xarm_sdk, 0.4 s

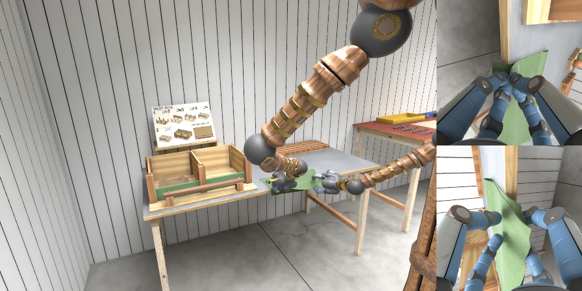R 699 -130 0, 95 -1 -31, -21 71 -67, 40, tips 0 -31 178, 30 0 178, 0 30 178, -29 0 178. L 699 156 25, 72 -1 -70, 50 70 51, 0, tips 0 11 182, 12 -1 183, 0 -6 182, -14 3 175. Base. Camera -406 814 683, 92 -27 -30, -30 -95 -7
right.set_servo_cartesian([699.3, -129.9, -0.1, -114.7, 42.2, -107.9])
right.set_gripper_position(176)
right.move_thumb(0.0, -30.5, 178.0)
right.move_index(29.5, 0.0, 177.9)
right.move_middle(0.0, 29.5, 178.2)
right.move_ring(-29.0, 0.2, 178.0)
left.set_servo_cartesian([699.2, 156.3, 24.6, 144.0, 30.4, 124.3])
left.set_gripper_position(0)
left.move_thumb(0.0, 11.2, 181.8)
left.move_index(11.7, -0.6, 182.5)
left.move_middle(-0.4, -5.6, 181.9)
left.move_ring(-14.0, 3.2, 174.5)
base.move(0.0, 0.0, 0.0)

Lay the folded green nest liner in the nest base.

right.set_servo_cartesian([695.6, -133.7, 1.0, -114.7, 42.2, -107.9])
right.set_gripper_position(41)
right.move_thumb(0.0, -21.5, 174.0)
right.move_index(17.2, 0.0, 171.9)
right.move_middle(0.0, 17.0, 172.2)
right.move_ring(-16.9, 0.2, 172.0)
left.set_servo_cartesian([699.2, 156.2, 24.7, 143.9, 30.4, 124.2])
left.move_thumb(0.0, -27.4, 153.0)
left.move_index(-40.0, 0.2, 138.8)
left.move_middle(0.0, 45.7, 140.3)
left.move_ring(19.1, 0.1, 148.4)
base.move(-0.1, 0.0, 0.0)
